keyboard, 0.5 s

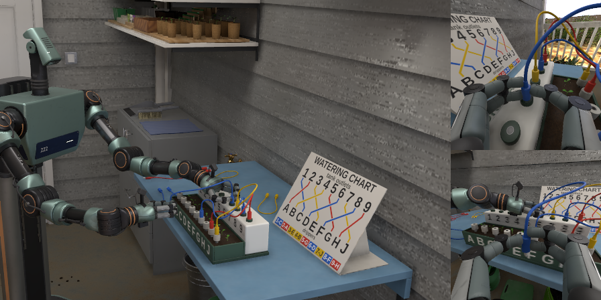R -157 698 1715, 77 0 64, 63 -10 -77, 6, tips 0 -12 128, 12 10 130, -12 12 130. L 48 702 1790, 70 20 -69, -71 10 -69, 6, tips 0 13 128, 12 -9 130, -12 -11 130. Base. Camera 842, 1 28 96, 100 -2 0

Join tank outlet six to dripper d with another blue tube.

R> x6 L> r6 k1 l1 x6
